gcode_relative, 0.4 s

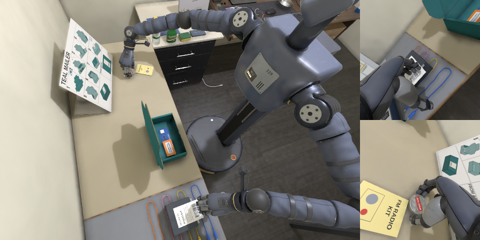R 527 -509 834, 0 0 -100, 63 78 0, 50, tips 15 13 124, 24 77 125, 6 79 125, -10 40 66, -21 39 60. L 452 342 942, -1 1 -100, -93 37 1, 83, tips 15 2 125, 21 -96 125, 4 -96 125, -12 -97 122, -27 -97 106. Base. Camera 669 267 1747, -28 -35 -90, -90 42 12

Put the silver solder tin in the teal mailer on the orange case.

T1 G91 G1 X0.0 Y0.0 Z0.0 A0.0 B0.0 C0.0 S30.3
T1 M100 (thumb) 0.0 1.3 0.0
T1 M100 (index) -0.5 -2.9 0.1
T1 M100 (middle) 0.0 -3.6 0.1
T2 G91 G1 X0.0 Y0.0 Z0.0 A0.0 B0.0 C0.0 S82.9
